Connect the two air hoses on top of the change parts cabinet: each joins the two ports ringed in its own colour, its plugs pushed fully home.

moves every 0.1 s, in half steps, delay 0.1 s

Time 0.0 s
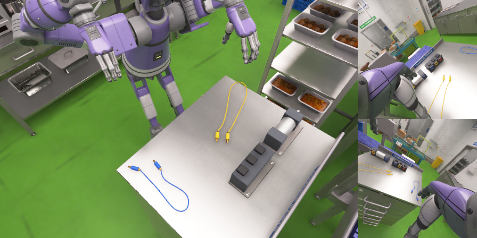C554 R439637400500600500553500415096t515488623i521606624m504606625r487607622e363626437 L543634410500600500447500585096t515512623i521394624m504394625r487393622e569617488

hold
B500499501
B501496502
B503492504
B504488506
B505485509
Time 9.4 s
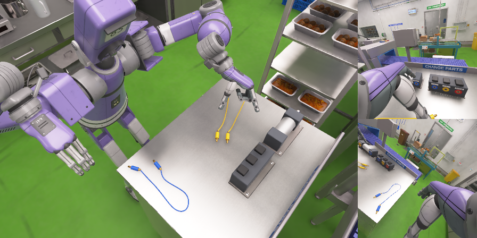C554 R429637321500600500578500438096t515488623i521606624m504606625r487607622e345626331 L546664374499588453402508518072t515512623i516394624m506456574r490460567e530641475

L498502499
L498512499t500494501i500505501
L500526500t500489501i500511501
L500544500t500488501i500511501
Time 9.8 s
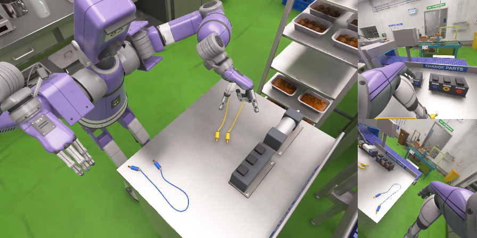C554 R429637321500600500578500438096t515488623i521606624m504606625r487607622e345626331 L545667374499588453402508518064t515507624i516400625m506456574r490460567e530642476

L500560500498500499500t500494500
L500574500t500494500i500505500
L500582500t500495501i500507501r500500499
L500574500t500485501i500516501m500500497r500500498
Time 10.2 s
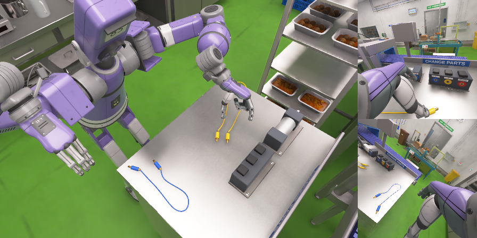C554 R429637321500600500578500438096t515488623i521606624m504606625r487607622e345626331 L546681374499588452402509518050t515498624i516409625m506456574r490460566e531649477

L500562500t500499500i500501500m501500500r500499500
L500544500m500500501
L500524500r500500501
L500514500i499497499
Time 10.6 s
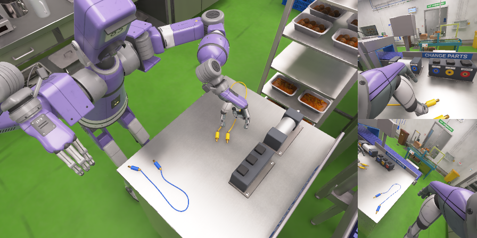C554 R429637321500600500578500438096t515488623i521606624m504606625r487607622e345626331 L545691374499588452402509518047t515496625i516411625m506456574r490459566e532653477

hold
hold
L500500500
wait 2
L497508489
L496516479
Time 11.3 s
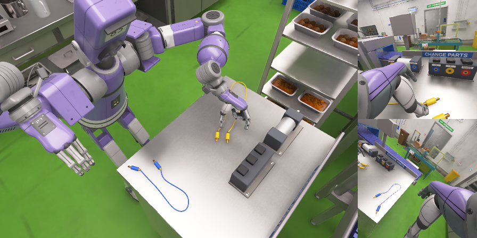C554 R429637321500600500578500438096t515488623i521606624m504606625r487607622e345626331 L545692374499588452402509518048t515497624i515410625m506456575r490460566e532654476

L495524476
L496524479
L493522489
L488516497
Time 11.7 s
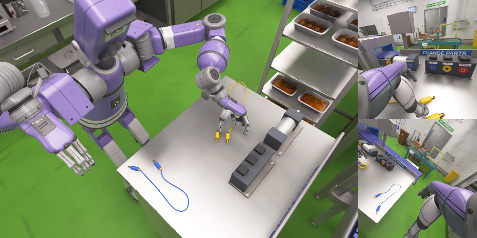C554 R429637321500600500578500438096t515488623i521606624m504606625r487607622e345626331 L544696370499588452402509518048t515497624i515410625m506456575r490460566e533656472

L482508503
L476504505
L475502504
L477502503
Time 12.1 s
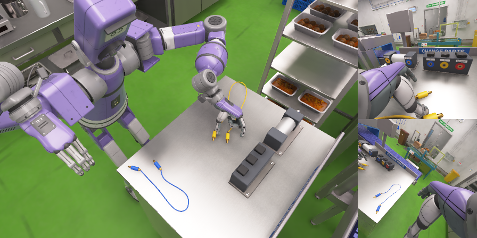C554 R429637321500600500578500438096t515488623i521606624m504606625r487607622e345626331 L540698370499588452402509518048t516496624i515410625m506456575r490460566e533656472

L487502502t499501499
L495502501
Lt498501499
L500500500
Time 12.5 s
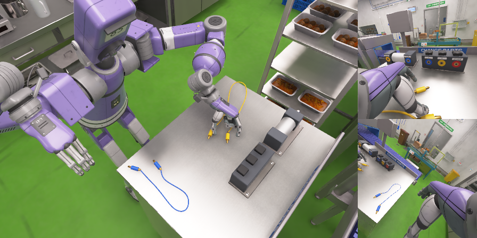C554 R429637321500600500578500438096t515488623i521606624m504606625r487607622e345626331 L538698371499588452402509518048t516496624i515410625m506456575r490460566e533656472

Lt497502500
hold
Lt499500499i501503496
L501504498t500495494i501508488
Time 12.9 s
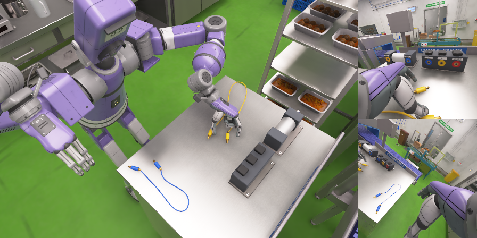C554 R429637321500600500578500438096t515488623i521606624m504606625r487607622e345626331 L538698371499588452402509518048t515497624i515411624m506456575r490460566e533656471

L501506498502500501500t501488485i501511483
L502508497t501489484i501510487
L503508495501500503500t501489488i501510494
L503510495500502504500t501489495i501510499
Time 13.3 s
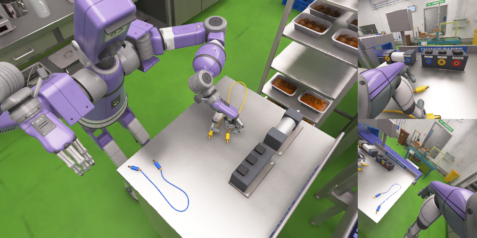C554 R429637321500600500578500438096t515488623i521606624m504606625r487607622e345626331 L538699370498588453402507518028t516484608i516425608m506456575r490460566e533657471

L505510496501502505500t501492499i501505500
L505510496501500505500t500497500i500504500
L503510495501500505500i500502500
L503508495t500501500
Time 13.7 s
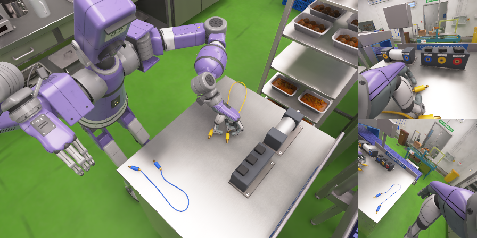C554 R429637321500600500578500438096t515488623i521606624m504606625r487607622e345626331 L539702369494588454402503519018t517477607i517432608m506456575r490460566e534657470

L504508498500500504500t500497500
L503506499501500505500t500499499i500502499
L503504499t500494498i501507497m500500498r500500498
L503504499t500500499i500501500m500500499r499500500e500494500
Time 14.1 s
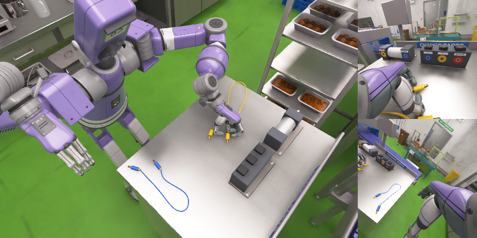C554 R429637321500600500578500438096t515488623i521606624m504606625r487607622e345626331 L540703369492589454402500519015t517475606i517434607m506456574r490460566e534658470

L500506500t501495499i501504499m500500498r500500499
L500506500t500500501i499497501m500500501r500500501
L500506500
Li499497501
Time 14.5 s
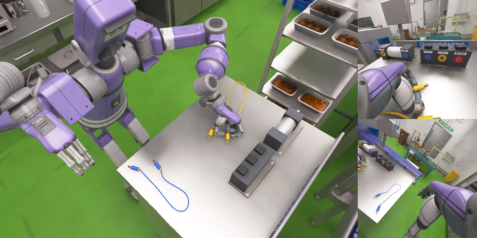C554 R429637321500600500578500438096t515488623i521606624m504606625r487607622e345626331 L540703369492588454402501519011t518472605i518435607m506457574r490460566e534657470

Li500498501
L500506500t500502502
Lt499502502
Lt500499502i500502501
Lt499496501i500504501
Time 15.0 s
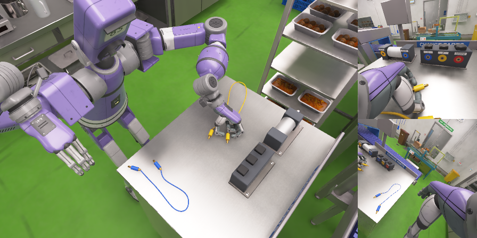C554 R429637321500600500578500438096t515488623i521606624m504606625r487607622e345626331 L540703369492588454402501519012t518472606i518434607m506457574r490460566e534657470

Li500505500
Li500505500
Lt499497500i500505500
Li501505500
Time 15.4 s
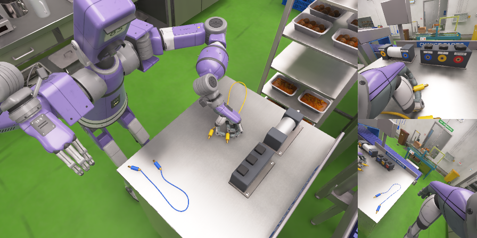C554 R429637321500600500578500438096t515488623i521606624m504606625r487607622e345626331 L540703369492588454402501519006t518469606i518439608m506457574r490460566e534657470

Li501505500
Lt499502500i500501500
Lt500496498i501505497m500500499r500500499
Lt500491496i501509495m500500497r500500497
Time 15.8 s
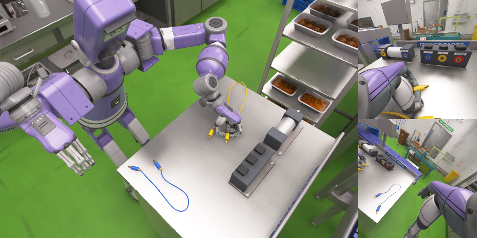C554 R429637321500600500578500438096t515488623i521606624m504606625r487607622e345626331 L540703369492588454402501519004t518468606i519442608m506457574r490460566e534657470

Lt501488495i502511494
Lm500500497r500500497
Lm500500497r500500497
Lm500500497
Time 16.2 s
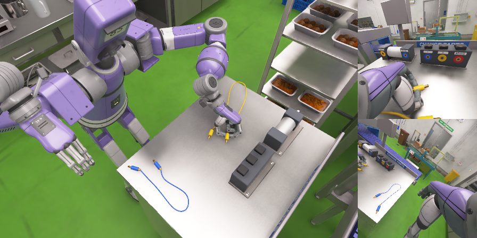C554 R429637321500600500578500438096t515488623i521606624m504606625r487607622e345626331 L540704369492588454402501519002t519466605i519443607m506456570r490460562e534657470

Lt500489495i502511495m500500497r500500497
L500502500
L500490500m500500497r500499497
L502474501
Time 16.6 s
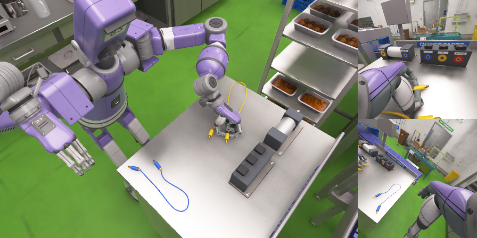C554 R429637321500600500578500438096t515488623i521606624m504606625r487607622e345626331 L540703369492589454402500519001t518466606i520443608m506456567r490460559e534657470

L512452507500496500500t501490496i500510495m500500497r500499498
L524442518500486500500t500494497i499507497m500500497r500499498
L546448536500468500500t500495498i499506497m500499498
L568466551500452500500r500499499
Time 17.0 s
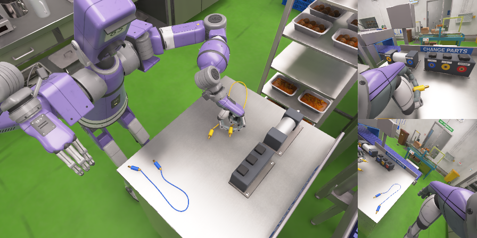C554 R429637321500600500578500438096t515488623i521606624m504606625r487607622e345626331 L545693372497589454400501508002t517466606i518443608m506456563r490458556e533653472

L581482560500442500500m500499499r500499499e497488510
L582490561500440500500t501493497i501507496e498490503
L582496561500438500500t502492496i502508496e500496496
L585500561500438500500t502491495i502509495e502498489
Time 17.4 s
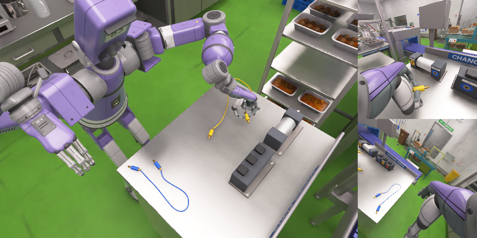C554 R429636321500600500578500438096t515488623i521606624m504606625r487607622e345626331 L562690385515588456406500467002t517466606i518443608m506455562r490457556e532651473

L586508559502438501500t501490494i502510494
L582510550503442499500t501488494i502511493
L578516533501452498500i502512493
L566520510501466498500
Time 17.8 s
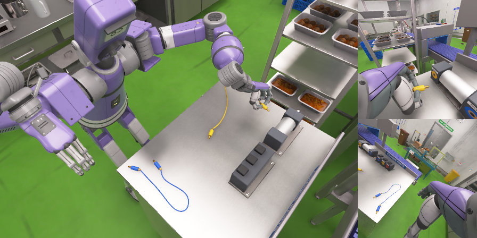C554 R429637321500600500578500438096t515488623i521606624m504606625r487607622e345626331 L580692396531589466426500433002t517466606i522443608m506455562r490457556e533652469

L544516495500480500500
L523512488
L510506490t503491496i498508496
L504504493501500498500t503494497i497505498
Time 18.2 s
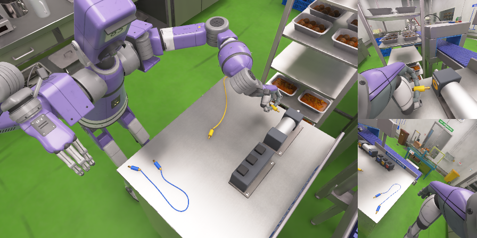C554 R429637321500600500578500438096t515488623i521606624m504606625r487607622e345626331 L586694395534589469433500426002t516466607i522444608m506455562r490457556e534653464

hold
hold
hold
hold
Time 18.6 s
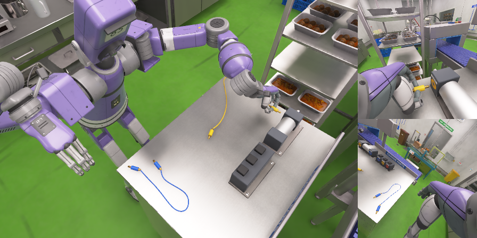C554 R429637321500600500578500438096t515488623i521606624m504606625r487607622e345626331 L587695394534589469433500426002t518466607i519443609m506455562r490457556e534653463

L506500497502492501500
L512502491502484504500
L512502486501486503500
L512502486
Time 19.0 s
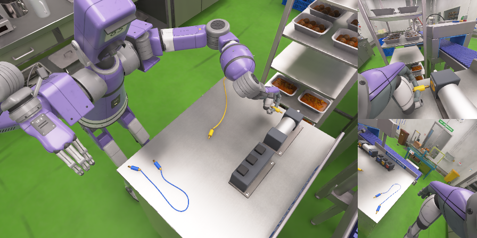C554 R429637321500600500578500438096t515488623i521606624m504606625r487607622e345626331 L589695393535589472438500421002t518466606i519443609m506455562r490457556e535653458

L510500490
L509500492
hold
Li501507496
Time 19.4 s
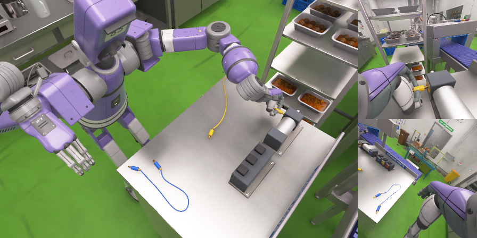C554 R429637321500600500578500438096t515488623i521606624m504606625r487607622e345626331 L590695391535589473439500421002t518466606i519443609m506455562r490457556e535653456

Lt501493496i501508495
Lt502491496i502509495
Lt502490495i502510494
Lt502489495i502511494
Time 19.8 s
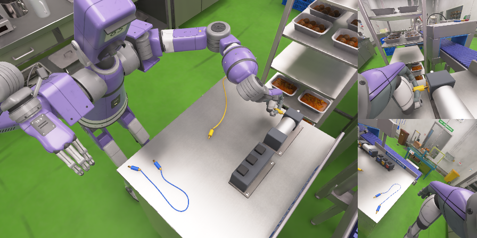C554 R429637321500600500578500438096t515488623i521606624m504606625r487607622e345626331 L590695391536589472439500421002t518466606i519443608m506455562r490457556e535653456

Lt502486493i502514492
L505500496t503483490i504516489
L507500492t503482490
L507500488i503517489
